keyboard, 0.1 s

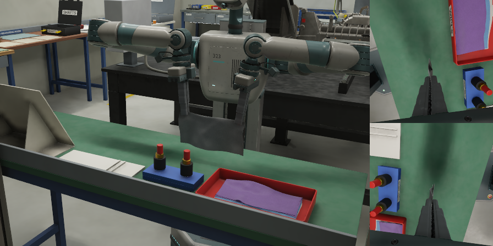R 7 462 1406, 8 99 -9, 45 5 89, 3. L 192 462 1313, -13 99 1, -45 -5 -89, 2. Base. Camera 645, 1 34 94, 100 -1 0

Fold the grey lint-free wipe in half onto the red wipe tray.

R> d13 r1 s8 L> d13 s8
